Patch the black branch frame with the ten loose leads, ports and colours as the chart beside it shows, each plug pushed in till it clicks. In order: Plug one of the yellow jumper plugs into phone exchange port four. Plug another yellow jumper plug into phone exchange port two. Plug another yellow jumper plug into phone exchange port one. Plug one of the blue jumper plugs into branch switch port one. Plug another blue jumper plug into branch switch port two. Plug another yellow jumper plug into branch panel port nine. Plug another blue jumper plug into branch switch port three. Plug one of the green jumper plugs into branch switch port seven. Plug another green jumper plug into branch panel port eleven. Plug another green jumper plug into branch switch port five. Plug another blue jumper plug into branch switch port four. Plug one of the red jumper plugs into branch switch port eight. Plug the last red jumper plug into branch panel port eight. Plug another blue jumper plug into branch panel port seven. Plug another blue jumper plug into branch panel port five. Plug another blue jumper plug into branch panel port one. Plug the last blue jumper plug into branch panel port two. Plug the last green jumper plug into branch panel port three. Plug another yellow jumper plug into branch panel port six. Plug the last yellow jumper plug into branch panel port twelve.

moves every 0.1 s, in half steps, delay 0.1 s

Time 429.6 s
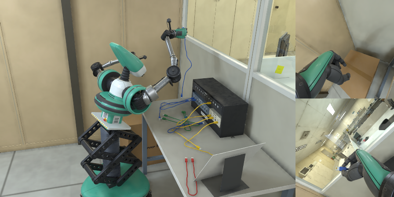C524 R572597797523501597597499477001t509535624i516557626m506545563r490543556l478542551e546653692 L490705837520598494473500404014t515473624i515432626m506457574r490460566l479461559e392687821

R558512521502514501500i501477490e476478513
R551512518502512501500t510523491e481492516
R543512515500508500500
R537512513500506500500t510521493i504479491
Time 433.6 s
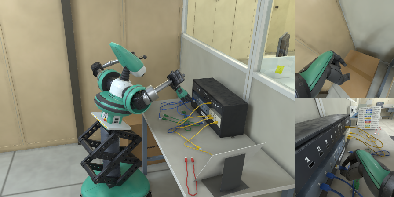C524 R587728749563576512524496403002t515535624i517558626m506545563r490543556l478542551e550660691 L490705837520598494473500404014t515473624i515432626m506457574r490460566l479461559e392687821

hold
hold
R500500500i502488496
R500500500
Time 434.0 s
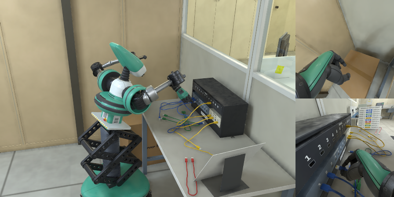C524 R588729749563576512523496403002t513534624i516558626m506545563r490543556l478542551e550661692 L490705837520598494473500404014t515473624i515432626m506457574r490460566l479461559e392687821

hold
Rt501513496 B496501500
B487505501
B478508502
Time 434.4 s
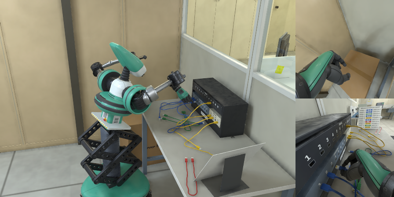C524 R588729749563577512524496403002t513534624i516558626m506545563r490543556l478542551e550661692 L490705837520598494473500404014t515473624i515432626m506457574r490460566l479461559e392687821

B477509502
B486505501
hold
Rt501512496i502487495
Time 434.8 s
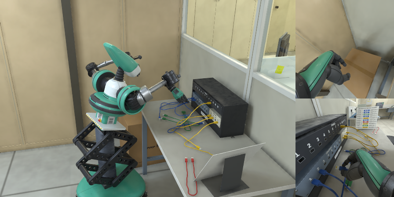C524 R578727747564576513524496403002t512535624i516558626m506545563r490543556l478542551e542661690 L479704835521598494474500403014t515473624i515432626m506457574r490460566l479461559e383687818

hold
hold
hold
hold
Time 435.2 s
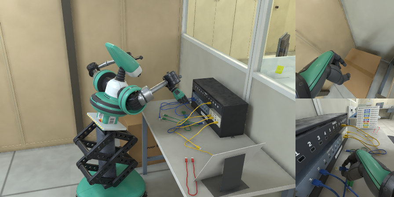C524 R580729747563577512524496403002t510534624i517557625m506545563r490543556l478542551e542661690 L481705835520598494474500403014t515473624i515432626m506457574r490460566l479461559e384687818

hold
hold
hold
hold
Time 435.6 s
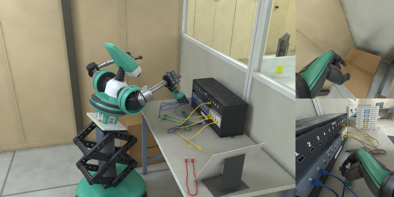C524 R580729747563577512524496403002t510534624i517557625m506545563r490543556l478542551e542661690 L481705835520598494474500403014t515473624i515432626m506457574r490460566l479461559e383687818

hold
R497494500501498498500
R492488501
R486478502501496496500
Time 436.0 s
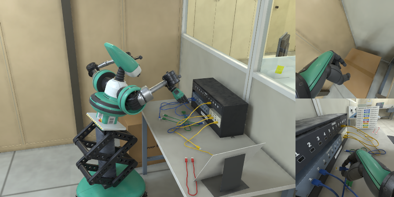C524 R579728747563576513524496403002t510534624i517557625m506545563r490543556l478542551e542661690 L481705835520598494474500403014t515473624i515432626m506457574r490460566l479461559e383687818

R481470503503494492500
R474458506504490491500t504513496i501489496
R469448510505486489500
R464434516508480486500
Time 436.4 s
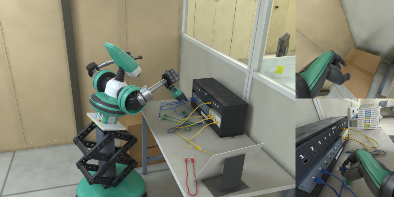C524 R576722748566573517529497404002t510534624i516557625m506545563r490543556l478542551e541657689 L481705835520598494474500403014t515473624i515432626m506457574r490460566l479461559e383687818

R459424520510478482500
R454416527512474479500
R453408533513470478500
R454402538514468476500
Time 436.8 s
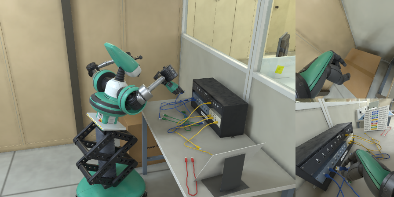C524 R567707753571563533543498410002t510534624i516557625m506545563r490543556l478542551e537649685 L481705835520598494474500403014t515473624i515432626m506457574r490460566l479461559e383687818

R459400542516470477500
R464398548518470478500e467460484
R468398553518470478500
R472396558519472479500
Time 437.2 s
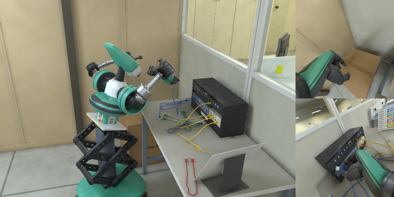C524 R559686763570546554562499421002t510534624i516557625m506545563r490543556l478542551e531640681 L481705835520598494474500403014t515473624i515432626m506457574r490460566l479461559e383687818

R475396560519476479500t504515495i502486495
R482396561521478480500t505518494i503484494e495498504
R485400560520480482500t505520493i504481493e499502509
R492404560520482485500t505522492i504479491e504508515
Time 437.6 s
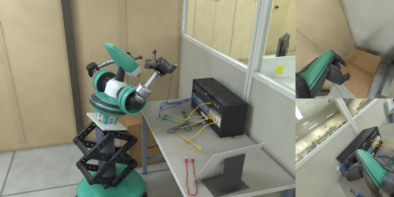C524 R553663776564528572575499434002t510535624i516557626m506545563r490543556l478542551e527636680 L480705835520598494474500403014t515473624i515432626m506457574r490460566l479461559e383687818

R492402560520484485500t505524491i502478490e505512521
R497408557518484485500t507524491i500478490e513522526
R503412556516486487500t510524491i503477490e506516526
R509416553517488490500
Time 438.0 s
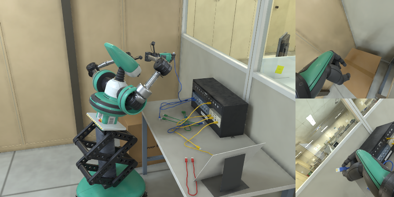C524 R551643788557512581582499443000t506536623i518556626m506545563r490543556l478542551e528639685 L480705835520598494474500403014t515473624i515432626m506457574r490460566l479461559e383687818

R510418548517488490500
R511422547514488490500
R515424545513490492500
R517430541512492494500t512523491i503477489
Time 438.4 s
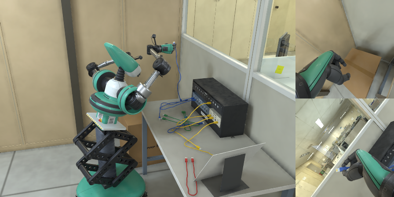C524 R553625799550499586586499449000t507537623i518556626m506545563r490543556l478542551e525639691 L480705835520598494474500403014t515473624i515432626m506457574r490460566l479461559e383687818

R515434538512492494500
R514438536511494495500
R511442532508494496500
R509450529505496496500
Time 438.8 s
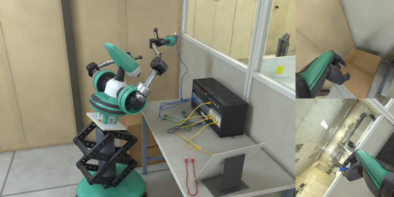C524 R556611808546490588589500454000t508535624i516557626m506545563r490543556l478542551e521640698 L481705835520598494474500403014t515473624i515432626m506457574r490460566l479461559e383687818

R510458524505496496500e483516535
R508466520e484518533
R509474516
R503476510t508522492i504480492
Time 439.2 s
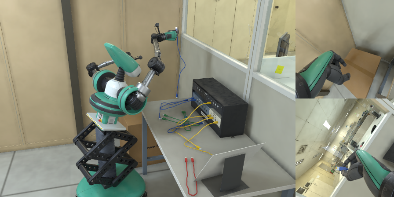C524 R558602813543487589590499456001t510535624i516557626m506545563r490543556l478542551e517643705 L480705835520598494474500403014t515473624i515432626m506457574r490460566l479461559e384688818

R501484506t507515495i502487495
R501488506t506512496i500490496
R502492504i496489496
hold
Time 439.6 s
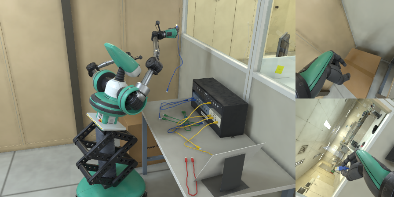C524 R558598815543486589590499456001t512536624i518558626m506545563r490543556l478542551e513643709 L480705835520598494474500403014t515473624i515432626m506457574r490460566l479461559e383687818

hold
hold
Rt502511496
hold
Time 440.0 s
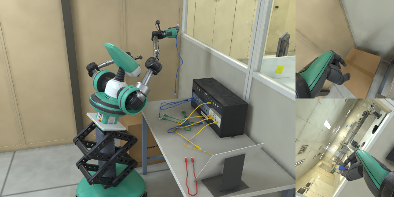C524 R559598815543486589590499456002t514535624i516559626m506545563r490543556l478542551e513643709 L481705835520598494474500403014t515473624i515432626m506457574r490460566l479461559e383687818

hold
Rt501512497i502486495
hold
hold
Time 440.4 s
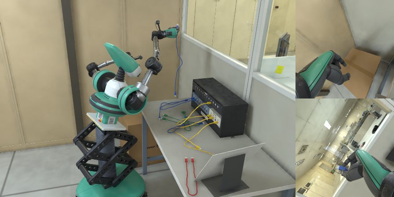C524 R559598815543486589590499456002t513535624i516558626m506545563r490543556l478542551e513643709 L481705835520598494474500403014t515473624i515432626m506457574r490460566l479461559e383687818

hold
hold
hold
hold
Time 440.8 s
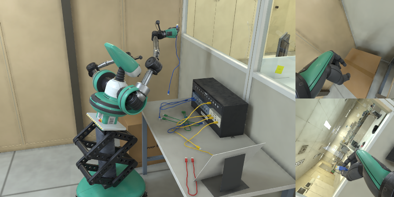C524 R559598815543486589590499456002t512534624i516558626m506545563r490543556l478542551e513643709 L481705835520598494474500403014t515473624i515432626m506457574r490460566l479461559e383687818

hold
Rt501513496
hold
hold
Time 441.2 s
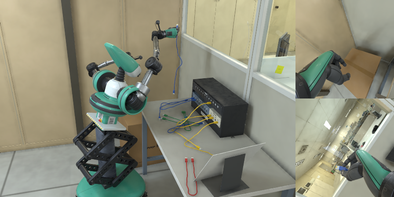C524 R559598815543486589590499456002t511534624i516558626m506545563r490543556l478542551e513643709 L481705835520598494474500403014t515473624i515432626m506457574r490460566l479461559e383687818

hold
hold
hold
hold
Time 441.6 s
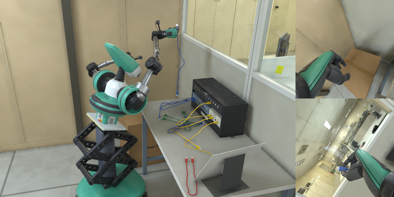C524 R559598815543486589590499456002t510534624i516557626m506545563r490543556l478542551e513643709 L481705835520598494474500403014t515473624i515432626m506457574r490460566l479461559e383687818

hold
hold
hold
hold
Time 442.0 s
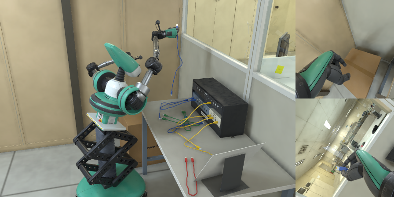C524 R559598815543486589590499456002t510534624i516557626m506545563r490543556l478542551e513643709 L481705835520598494474500403014t515473624i515432626m506457574r490460566l479461559e383687818

hold
hold
hold
hold
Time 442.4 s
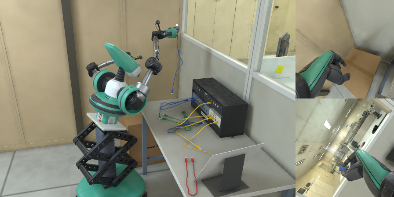C524 R559598815543486589590499456002t510534624i516557626m506545563r490543556l478542551e513643709 L481705835520598494474500403014t515473624i515432626m506457574r490460566l479461559e383687818

hold
hold
hold
hold
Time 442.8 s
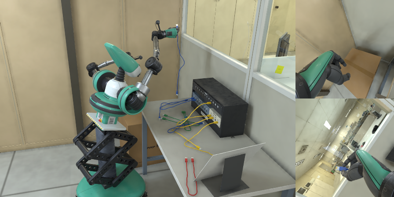C524 R559598815543486589590499456002t510534624i516557626m506545563r490543556l478542551e513643709 L481705835520598494474500403014t515473624i515432626m506457574r490460566l479461559e383687818

hold
hold
hold
hold
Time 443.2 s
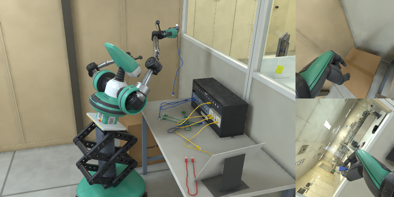C524 R559598815543486589590499456002t510534624i516557626m506545563r490543556l478542551e513643709 L481705835520598494474500403014t515473624i515432626m506457574r490460566l479461559e383687818

hold
hold
hold
hold
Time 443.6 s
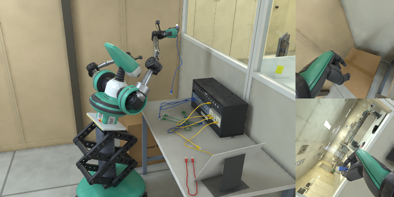C524 R559598815543486589590499456002t510534624i516557626m506545563r490543556l478542551e513643709 L481705835520598494474500403014t515473624i515432626m506457574r490460566l479461559e383687818

hold
hold
hold
hold
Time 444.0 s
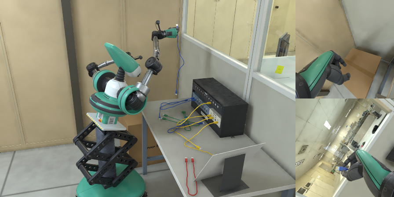C524 R559598815543486589590499456002t510534624i516557626m506545563r490543556l478542551e513643709 L481705835520598494474500403014t515473624i515432626m506457574r490460566l479461559e383687818

hold
hold
hold
hold
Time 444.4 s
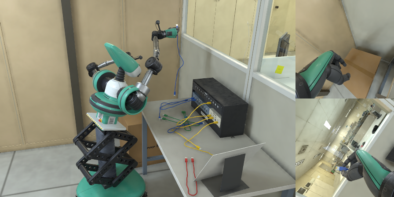C524 R559598815543486589590499456002t510534624i516557626m506545563r490543556l478542551e513643709 L481705835520598494474500403014t515473624i515432626m506457574r490460566l479461559e383687818

hold
hold
hold
hold
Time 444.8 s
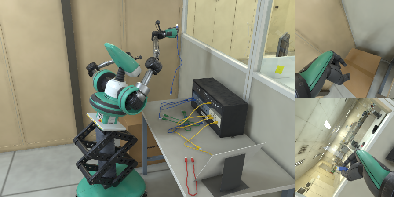C524 R559598815543486589590499456002t510534624i516557626m506545563r490543556l478542551e513643709 L481705835520598494474500403014t515473624i515432626m506457574r490460566l479461559e383687818

hold
hold
hold
hold
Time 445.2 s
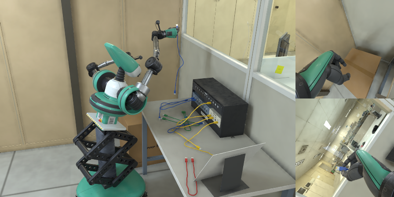C524 R559598815543486589590499456002t510534624i516557626m506545563r490543556l478542551e513643709 L481705835520598494474500403014t515473624i515432626m506457574r490460566l479461559e383687818

hold
hold
hold
hold
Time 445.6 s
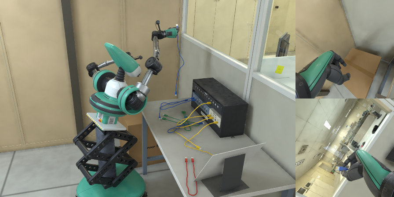C524 R559598815543486589590499456002t510534624i516557626m506545563r490543556l478542551e513643709 L481705835520598494474500403014t515473624i515432626m506457574r490460566l479461559e383687818

hold
hold
hold
hold
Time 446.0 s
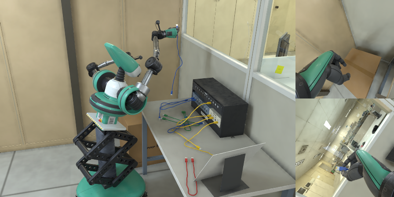C524 R559598815543486589590499456002t510534624i516557626m506545563r490543556l478542551e513643709 L481705835520598494474500403014t515473624i515432626m506457574r490460566l479461559e383687818

hold
hold
hold
hold
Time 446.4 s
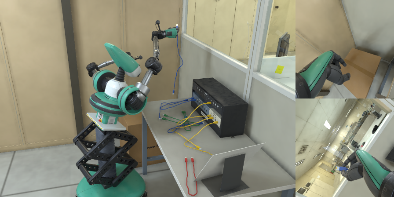C524 R559598815543486589590499456002t510534624i516557626m506545563r490543556l478542551e513643709 L481705835520598494474500403014t515473624i515432626m506457574r490460566l479461559e383687818

hold
hold
hold
hold
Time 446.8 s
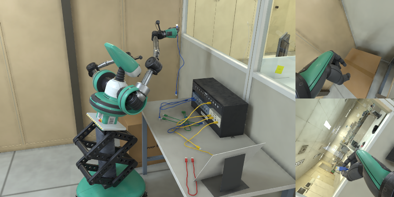C524 R559598815543486589590499456002t510535624i516557626m506545563r490543556l478542551e513643709 L481705835520598494474500403014t515473624i515432626m506457574r490460566l479461559e383687818

hold
hold
hold
hold
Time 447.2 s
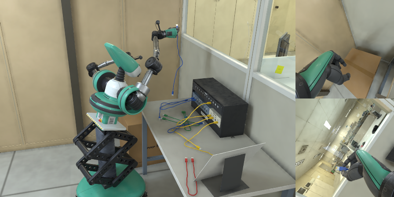C524 R559598815543486589590499456002t510535624i516557626m506545563r490543556l478542551e513643709 L481705835520598494474500403014t515473624i515432626m506457574r490460566l479461559e383687818

hold
hold
hold
hold
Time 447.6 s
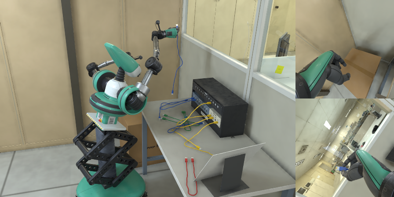C524 R559598815543486589590499456002t510534624i516557626m506545563r490543556l478542551e513643709 L481705835520598494474500403014t515473624i515432626m506457574r490460566l479461559e383687818

hold
hold
hold
hold
